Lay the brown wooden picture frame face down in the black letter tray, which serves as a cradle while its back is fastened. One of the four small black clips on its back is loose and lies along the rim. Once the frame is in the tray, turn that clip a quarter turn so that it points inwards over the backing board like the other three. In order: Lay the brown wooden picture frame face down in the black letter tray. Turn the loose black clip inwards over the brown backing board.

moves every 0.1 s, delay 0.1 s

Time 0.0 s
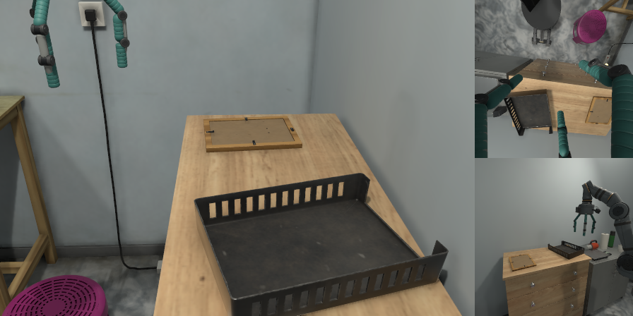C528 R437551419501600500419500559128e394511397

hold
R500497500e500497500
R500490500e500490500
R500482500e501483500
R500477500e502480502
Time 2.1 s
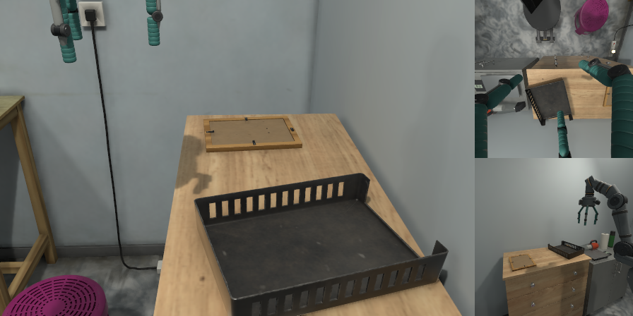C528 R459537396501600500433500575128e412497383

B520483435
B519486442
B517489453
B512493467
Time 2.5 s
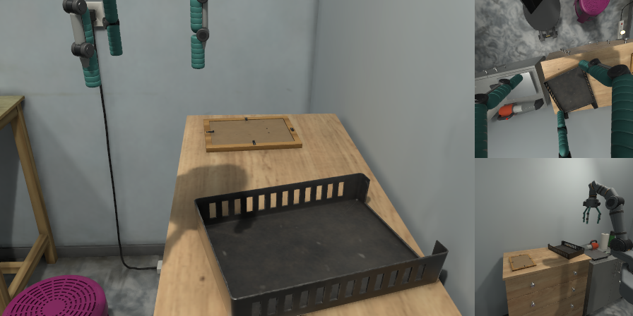C528 R474537374500600500448500585128e426497370

B506497482
hold
hold
hold
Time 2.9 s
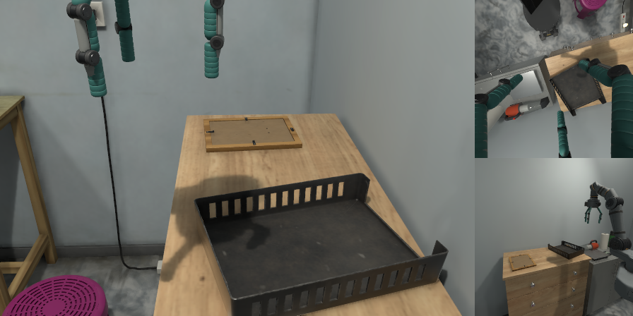C528 R475537370501600500451500587128e427497368

hold
hold
hold
hold
R500502505499498500500
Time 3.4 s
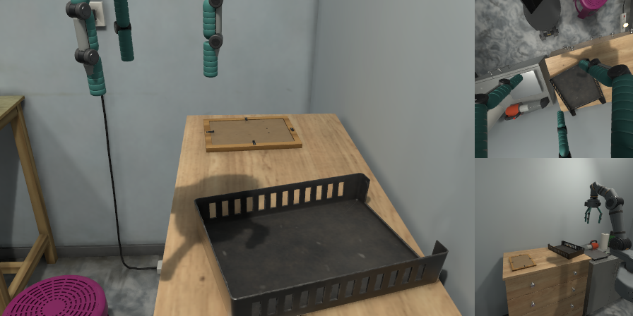C528 R475537371501600500450500587128e427497368

R501504511498495499497
R502507522497491498500
R502510531496488497494
R502512537495486496500
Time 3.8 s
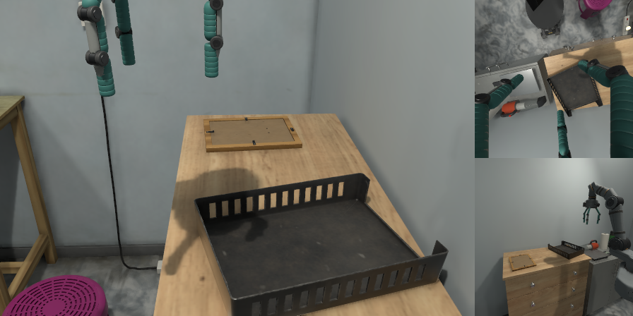C528 R476540377502600496442504581124e424496373

R502513540495484496497
R502513541495483496500
R503513541494483496497
R503513541494483496500
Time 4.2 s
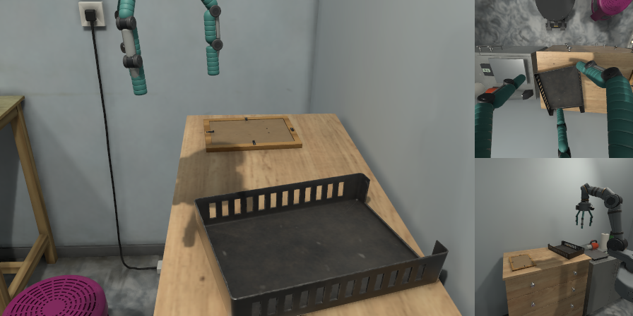C528 R477546395510599489424514564118e420496382

R503513541495483496497
R503513541495483496500
R502512541495483496497
R503512541495483496500
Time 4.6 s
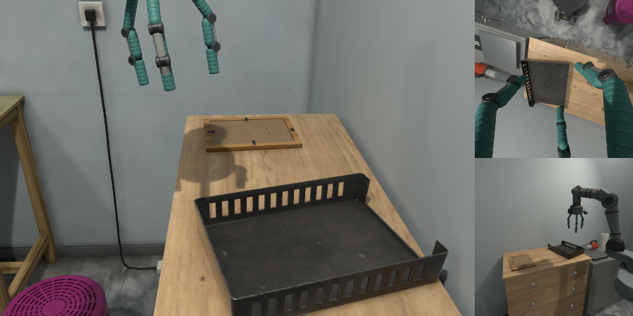C528 R478552413519597484412524540112e419496392

R503512542495483496497
R503512542495483496500
R503512541495483496497
R503512541495483496500
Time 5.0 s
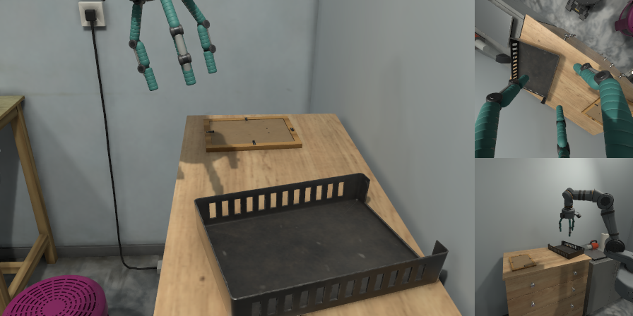C528 R479557432529594482406532514106e419499404

R503513541495483496497
R504514541495483496500
R504515541495483496497
R503516541495483496500
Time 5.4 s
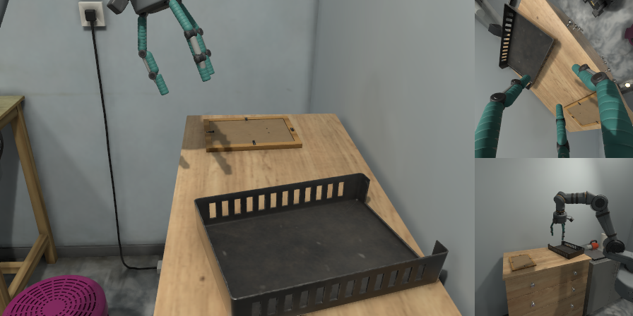C528 R480563451539590482408537486100e419502416

R503517541495483496497
R503517541495483496500
R503517541496483496497
R503519541496483496500
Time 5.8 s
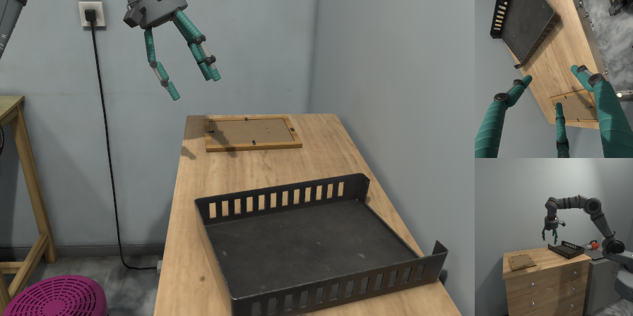C528 R481571469548587486417539460094e419508429

R504521542495483496497
R504522543495483496500
R504524542495483496497
R504525541495483496500
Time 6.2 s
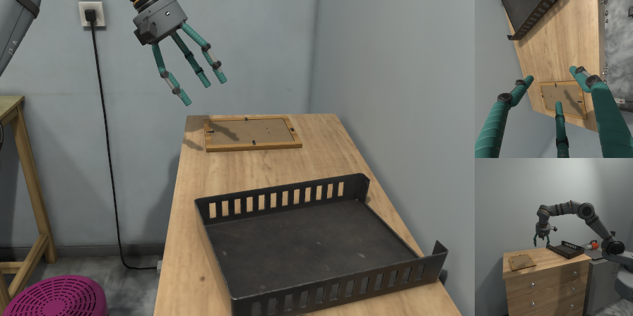C528 R482581488556583492433539437088e418516441

R504526542495483496497
R504527542495483496500e501529524
R504528541495483496500
R504527538496484497500
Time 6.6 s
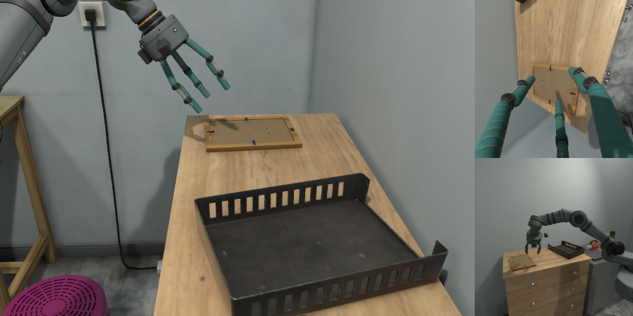C528 R483593507561579499453535419083e417529454

R503523534497486497497
R503516525498489497500
R503510514499493498500
R503504505
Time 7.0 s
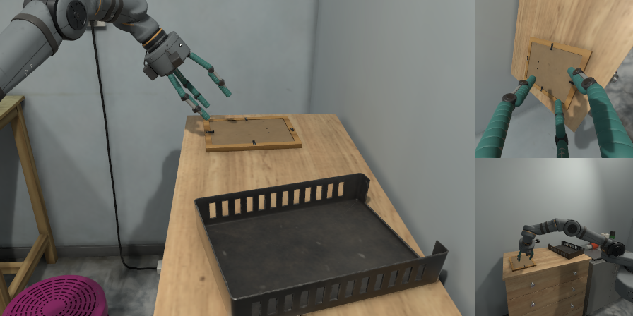C528 R483602520564577507471532410080e417537460

R501501501500499500500
hold
hold
R503503500
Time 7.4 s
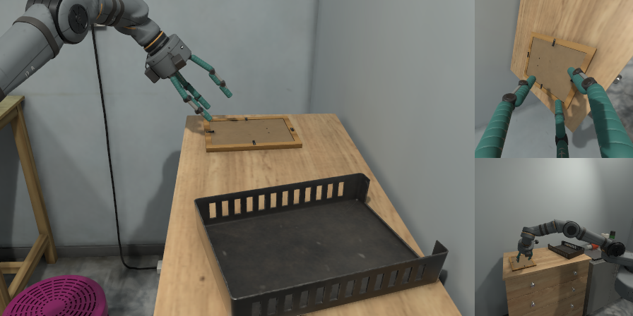C528 R484602521564577508472532409080e417538460

R506508499
R510515499
R513519498
R512521498
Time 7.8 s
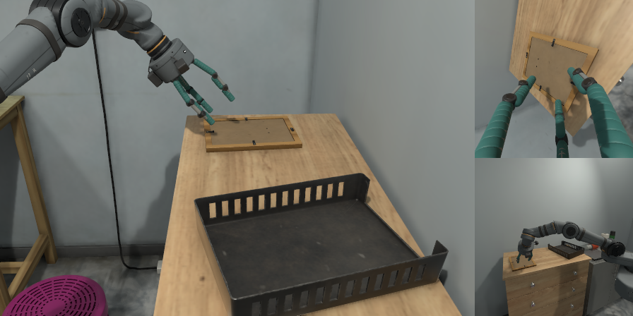C528 R487607520564577507472532409080e419541461

R508519499
R502514499
R496509499
R490504499
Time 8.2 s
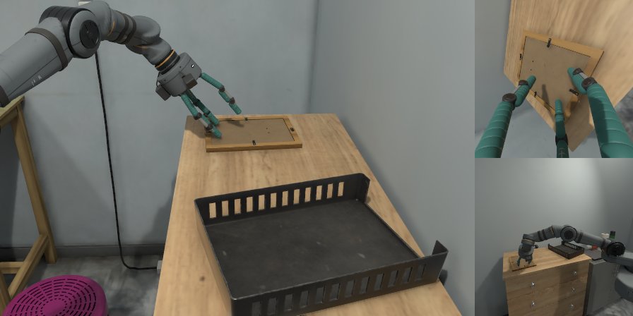C528 R489614520564577508472532409080e421544461

R484503498
R478503498
R472503497
R469503496
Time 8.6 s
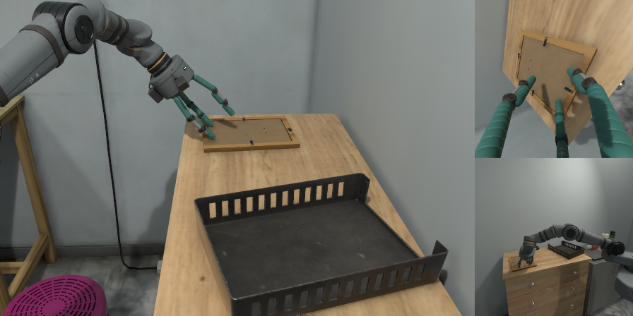C528 R482614519564576508473533409080e417540459

R468502496
R467502496
R467502497
R470502496
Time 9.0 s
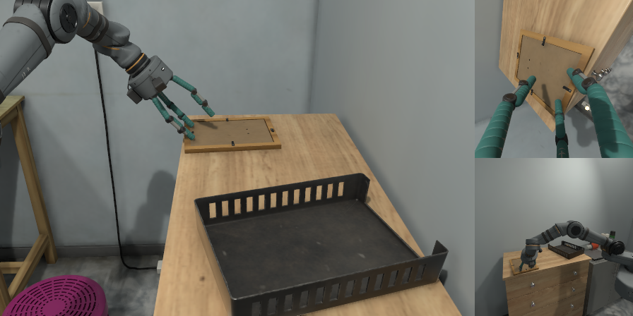C528 R469614517564576509473533409080e410536458

R474501496
R481501497e491498499
R487501499e494500500
R494501499e498501498
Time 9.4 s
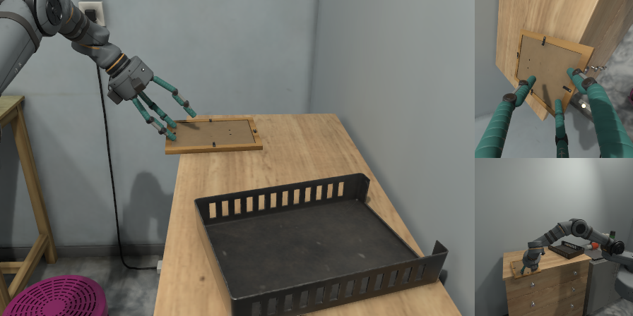C528 R459614516564576508473533409080e405534457

Re500502500
hold
R499501500500500500500
hold
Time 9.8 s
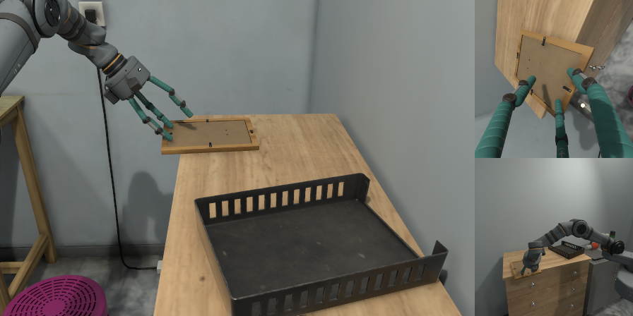C528 R458614516564577508473533410080e405534456

hold
R499499501500500499497
R497496501500500498495
R493493501500500495500
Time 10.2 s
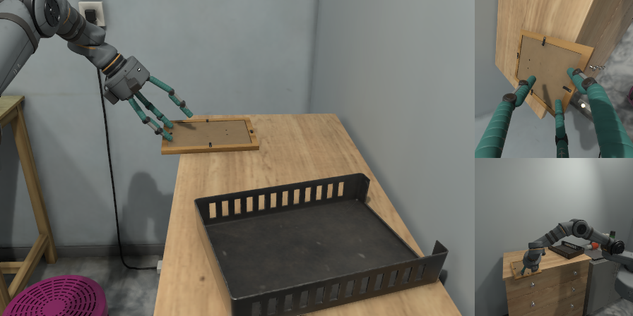C528 R458614516565576508473533410076e405534456

R490492501501500491497
R484494501501500488500
R480497501501501485496
R476500503501501483500
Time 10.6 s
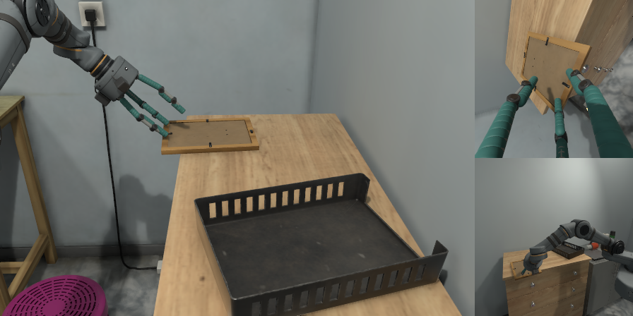C528 R452611516575565509478538410071e396536458

R476502503501500483496
R481504502502500483500
R486508502502500483500
R492512503502500483500
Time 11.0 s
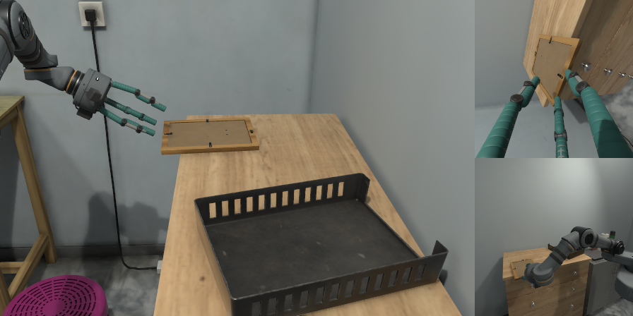C528 R443613517589544511488545412064e384547464

R496514503501500482496
R499515502501500482500
R499515502502500483500
R499515501502500485500
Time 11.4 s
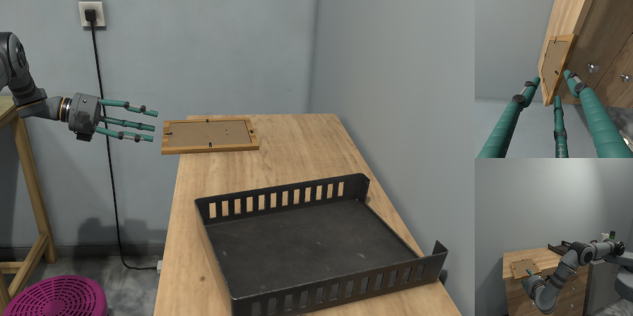C528 R441619519598519512501549413061e377566470

R498513502501500487497
R499509501501500490500
R499505500501499494500
hold
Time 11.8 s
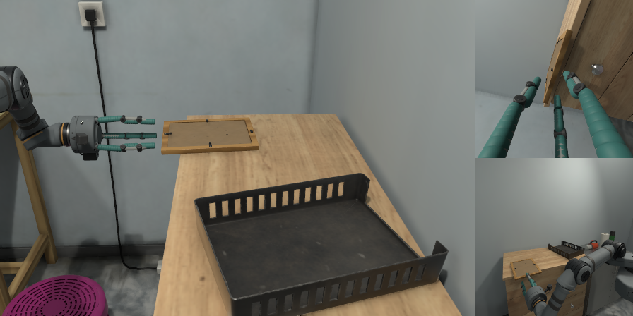C528 R441623519599501511509551414058e374579473

hold
R500501500
hold
hold
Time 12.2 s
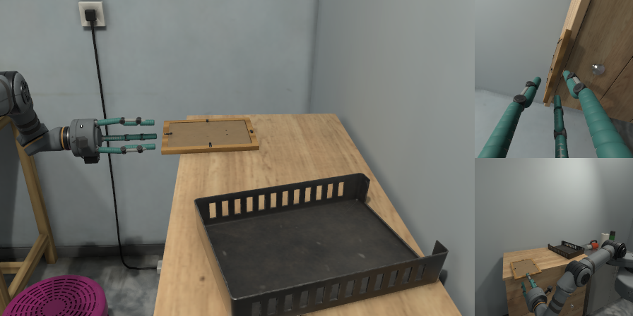C528 R440624519599500512510551414058e374579473

R503500500
R506500501499500500497
R510500501
R514500501500500500492
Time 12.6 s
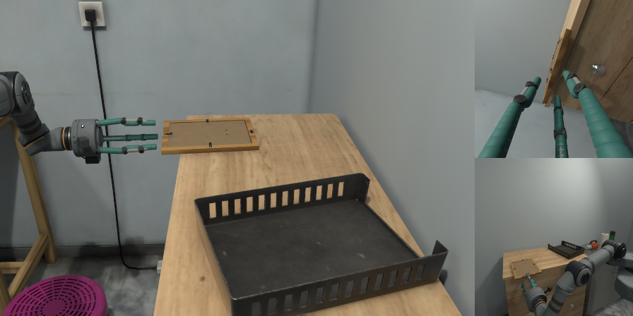C528 R442624519599500512510550414056e376579473

R518500501
R519501502500500500493
R517501502
R514500502499500500496
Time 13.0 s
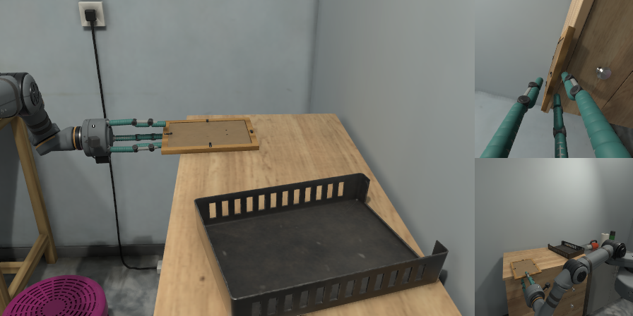C528 R450624520599500512510550414044e381580473

R510500501
R506500500
hold
hold
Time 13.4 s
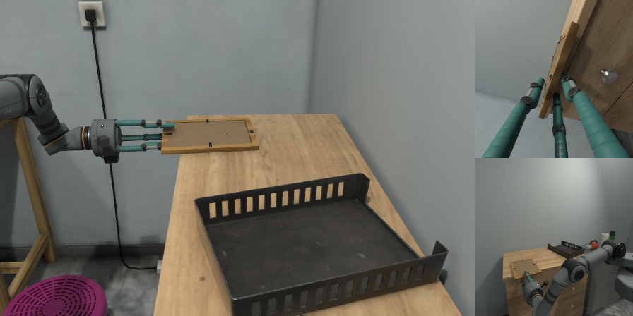C528 R454624520599500511510549414042e384580473

hold
R500500500500500500460
R500500500500500500460
R500500500500500500460
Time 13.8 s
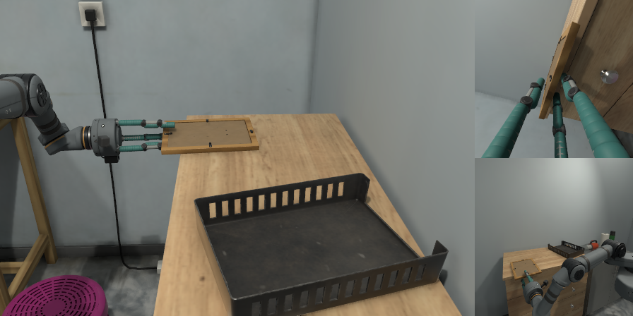C528 R454624520599500512510549414038e384580473

hold
hold
hold
hold
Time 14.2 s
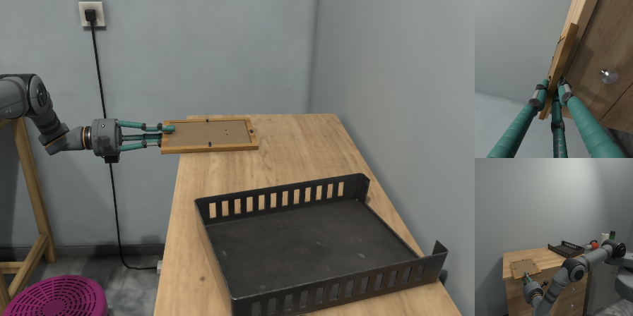C528 R454624520599500512510549414022e384580473

hold
R500500500500500500500
hold
hold
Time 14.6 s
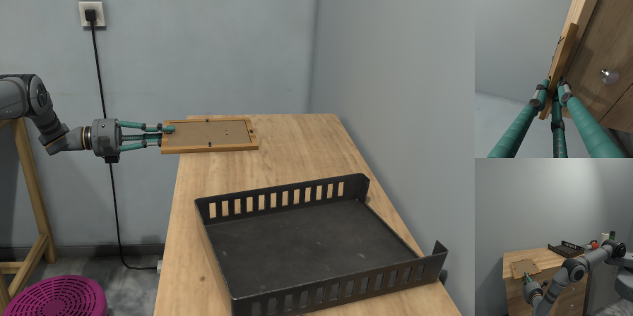C528 R454624520599500512510550414021e384581473

R500496500
R501490499
R502481496500500501500
R505472491500500502500
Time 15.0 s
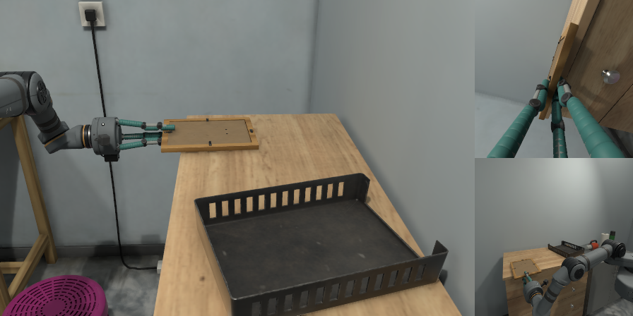C528 R454621520599501512510550414021e384575472

R509464485499500505500
R512459479499500507500e514444479
R515459473499501507500e517444470
R517462469499501507500e517446469
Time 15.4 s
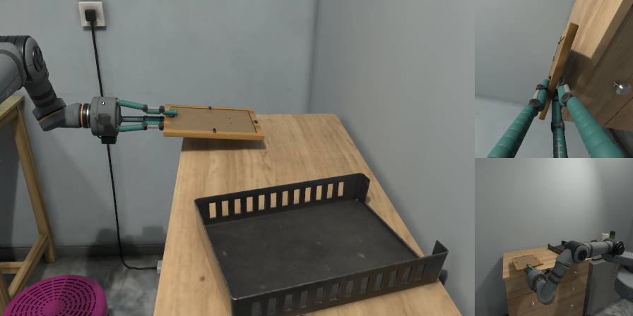C528 R458606513598512514507549413021e391550462

R519467467499500508500e519449464
R520471464498500508500e519453462
R522474460498500508500e520457459
R522476460498500508500e520460455
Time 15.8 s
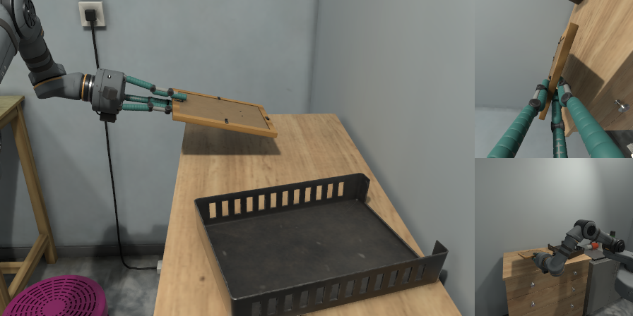C528 R467592498595527516501547412021e400527444

R523475459499500509500
R522477460498500509500
R522477460498500509500
R522476461498500508500
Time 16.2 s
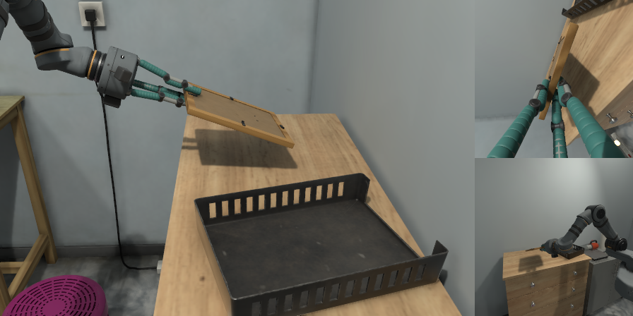C528 R477582480589542517496545411021e408510421

R523476459498500508500
R522477460498499508500
R523480459499499507500
R523483458499500505500
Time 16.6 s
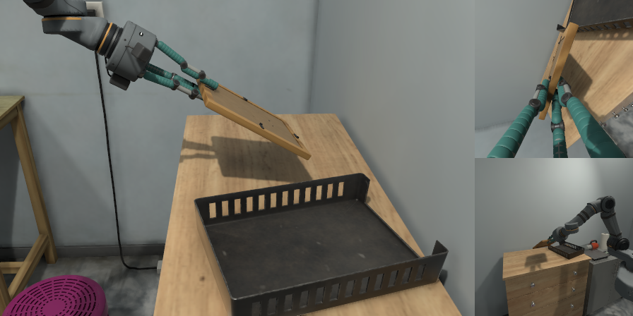C528 R487572462582555517492541409021e413499399

R524490457499500503500
R525495456
R525498454
R525499454e501501470
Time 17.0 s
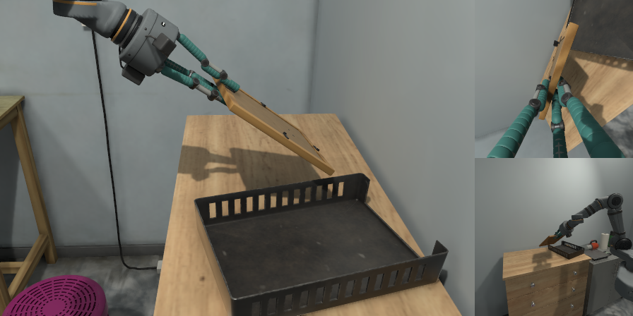C528 R498569443579559518490540409021e415496383

R525501454
R525500455
R525500455
R524500455
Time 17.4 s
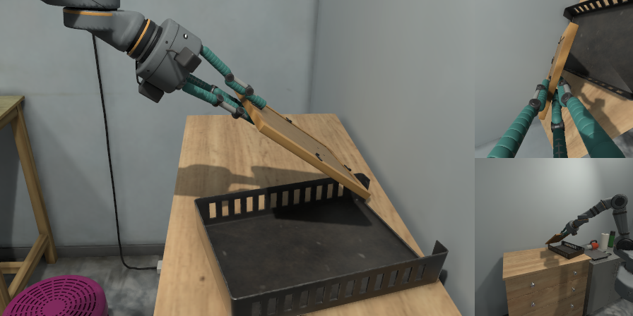C528 R509569423579559518490540409021e416497371

R522500458
R520500463
R514499474
R509498484
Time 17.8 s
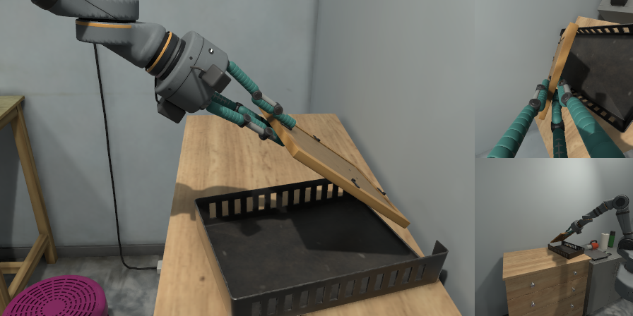C528 R519570405579559517490540409021e418497364

R504498493
hold
R499498501500500499500
hold
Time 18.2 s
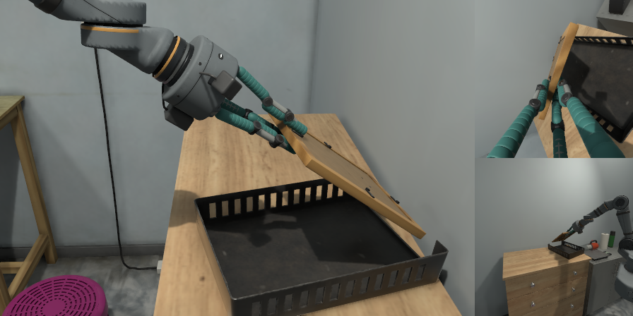C528 R521570402579559517490540409021e419497363

hold
hold
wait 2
R500497500
hold
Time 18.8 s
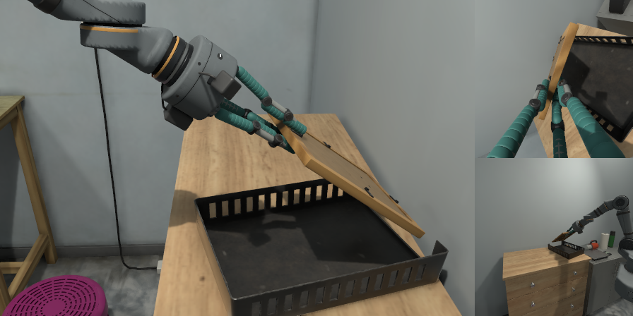C528 R521570402579559517490540409021e419497363

hold
hold
R501502500
R501507500500499498500
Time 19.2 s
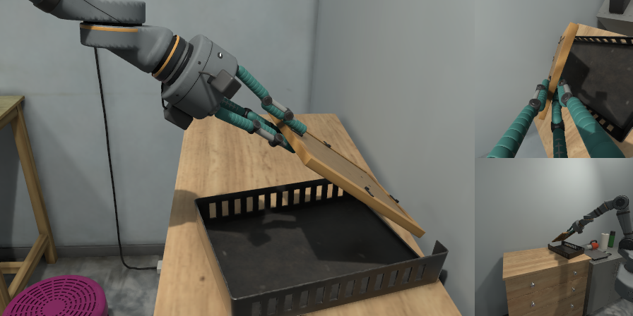C528 R521570402579559517490540409021e419498363

R501514500501499497500
R500520500501500497500
R500526501501500498500
R501529502501499497500
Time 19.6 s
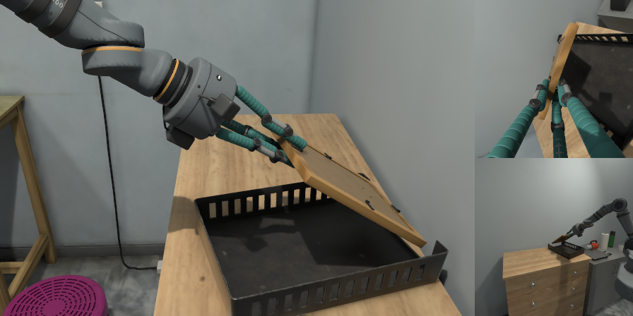C528 R521579403581556518492541409021e422503363

R501528501
R500525500501500498500
R500518500501500498500
R500514500500500499514
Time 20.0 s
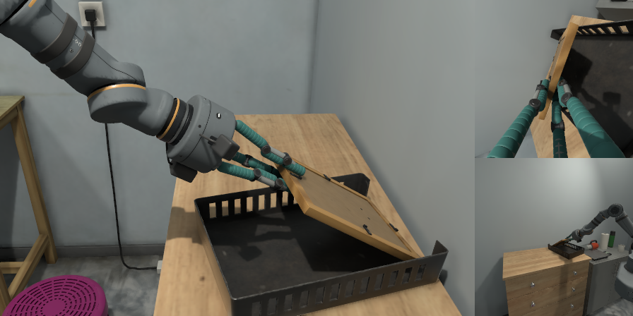C528 R522591404583553519494543410021e426511365

R498511499500500500504
R496512499500500501517
R493516498
R491520498500500501524
